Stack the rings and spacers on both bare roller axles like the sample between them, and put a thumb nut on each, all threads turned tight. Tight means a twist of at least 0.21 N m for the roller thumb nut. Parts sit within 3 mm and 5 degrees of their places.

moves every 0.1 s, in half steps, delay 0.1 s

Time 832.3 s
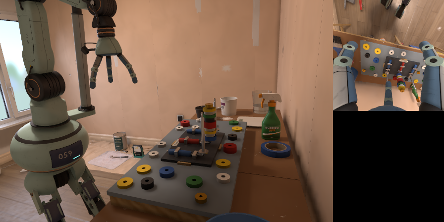C514 R448519446500600500564500577142t500418647i571541647m429541647e373429479

hold
B501502502
B503506506
B507512512
B510518517
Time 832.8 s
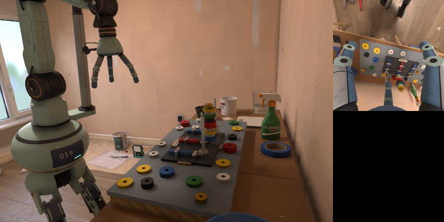C514 R450519447500600500563500578142t500418647i571541647m429541647e375429479

B513524523
B515528527
B516532530
B518534533
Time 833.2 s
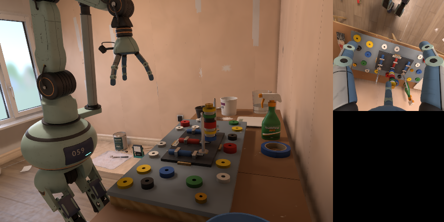C514 R466519460500600500556500583142t500418647i571541647m429541647e389429486

B518535534
B518536535
B518535534
B517533532
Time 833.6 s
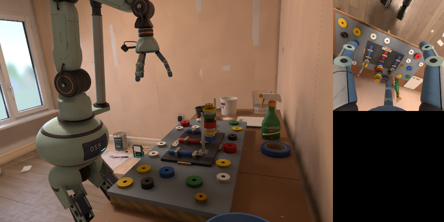C514 R484519477500600499547501588142t500418647i571541647m429541647e404429495

B516530529
B514526525
B511521521
B508516515
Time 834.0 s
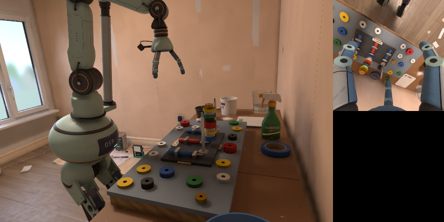C514 R496519492500600499540501592142t500418647i571541647m429541647e415429502

B505510510
hold
hold
hold
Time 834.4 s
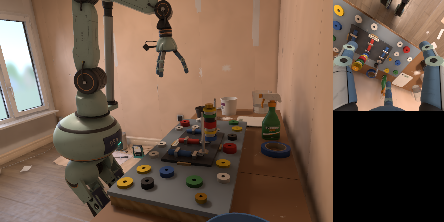C514 R499519495500600499539501592142t500418647i571541647m429541647e417429504

R498510484t500512500i490494500m510494500 B500501500
R498524465
R495540442t500510499i491495499m509495499
R493552424t500507499i491495499m509495499
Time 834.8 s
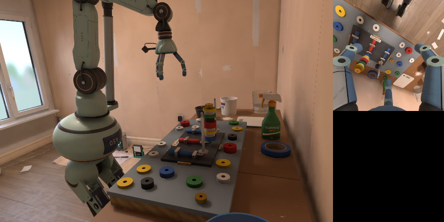C514 R498524488500600500539500592123t500430647i560535647m440535647e420430504

R490558415t500506500i490495500m510495500
R491558414t500505500i490494500m510494500
R490556415t500506500i489494500m511494500
R489558414t500507500i490494500m510494500
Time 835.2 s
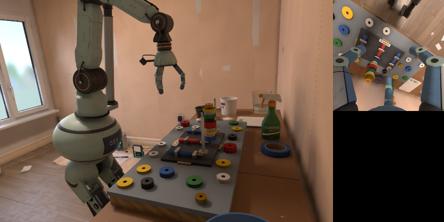C514 R496537470500600500539500592100t500438647i548528647m452528647e428432501

R490558415t500508500i490494500m510494500
R493558415t500509500i490494500m510494500
R491558414t500509500i496497500m504497500
R490558415t500509500i496498500m504498500
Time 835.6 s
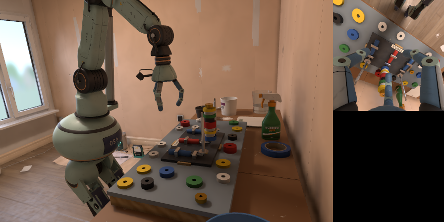C514 R494548453500600501539500592078t500447647i538522647m462522647e435434494

R490558415t500507500i499500500m501500500
R490558415t500507500i488493498m512493498
R493556415t500504500i499499500m501499500
R491558414t500508499i491495498m509495498
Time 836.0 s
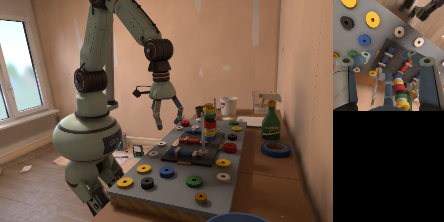C514 R492562433500600501539500592060t500457647i531518646m469518646e446443479

R491558414t500502500i504503501m496503501
R492558417
R492558420
R492558425
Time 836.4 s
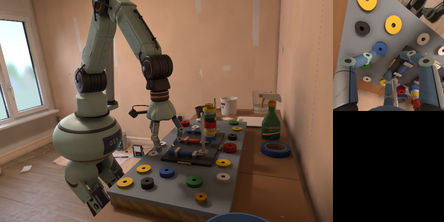C514 R490573416500600501538500592063t500460646i534520647m466520647e451451468

R493550446i501500500m499500500
R498538470
R500520489
R500506497
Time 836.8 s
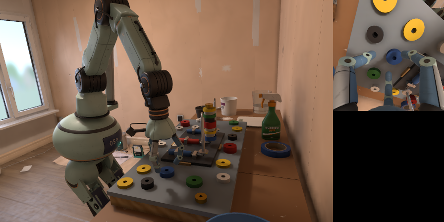C514 R489583406500600500538500592065t500460647i535520647m465520647e454460458

hold
hold
R500520503
R500538508
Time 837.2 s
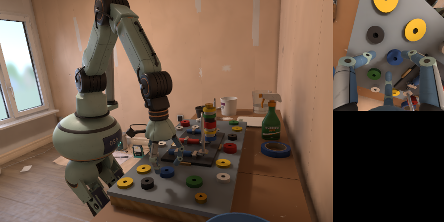C514 R489584406500600500538500592065t500460647i535520647m465520647e455461457

R500540506
R500530503t500505500i495497500m505497500
R500518500
R500508500t500505500i495497500m505497500
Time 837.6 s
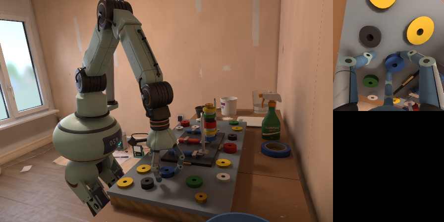C514 R489591407500600500538500592060t500462647i533519647m467519647e457464455

Rt500501500i498499500m502499500
Rt500504499i494497498m506497498
Rt500506498i491495497m509495497
hold
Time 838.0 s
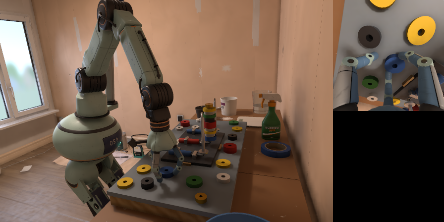C514 R489591407500600500538500592050t500468646i529516646m471516646e457465455

Rt500504499i491496498m509496498
hold
hold
R501480501t500496502i499503501m501503501
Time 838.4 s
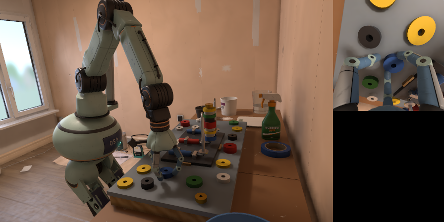C514 R489591407500600500538500592045t500472645i529513646m471513646e457465455

R506458503i499504501m501504501
R517432508
R531416516i498502500m502502500
R543408522m503501499
